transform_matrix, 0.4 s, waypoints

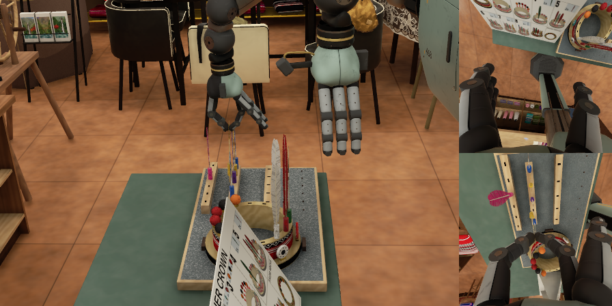R 552 -328 1028, -5 1 -100, -99 13 5, 0, tips 0 -9 144, 23 91 139, 0 5 146, -23 93 137. L 387 214 1258, 0 0 -100, 0 -100 0, 126, tips 0 76 145, 23 -74 147, 0 -74 147, -23 -74 147. Base. Camera 589 1218 1727, -2 -89 -45, -100 5 -5
right matrix: -0.131 -0.990 -0.053 0.552 -0.991 0.131 0.010 -0.328 -0.003 0.054 -0.999 1.028; gripper: 0.000; thumb: 0.000 -0.009 0.144; index: 0.023 0.091 0.139; middle: 0.000 0.005 0.146; ring: -0.023 0.093 0.137
left matrix: 1.000 0.001 -0.002 0.387 0.001 -1.000 0.000 0.214 -0.002 0.000 -1.000 1.258; gripper: 0.126; thumb: 0.000 0.076 0.145; index: 0.023 -0.074 0.147; middle: 0.000 -0.074 0.147; ring: -0.023 -0.074 0.147
base: 0.000 0.000 0.000

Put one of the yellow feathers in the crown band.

right matrix: -0.131 -0.990 -0.056 0.532 -0.991 0.130 0.009 -0.327 -0.002 0.057 -0.998 1.088; thumb: 0.000 0.014 0.131; index: 0.023 0.085 0.142; middle: 0.000 -0.030 0.121; ring: -0.023 0.086 0.142
left matrix: 1.000 0.002 -0.002 0.387 0.002 -1.000 -0.001 0.214 -0.002 0.001 -1.000 1.258
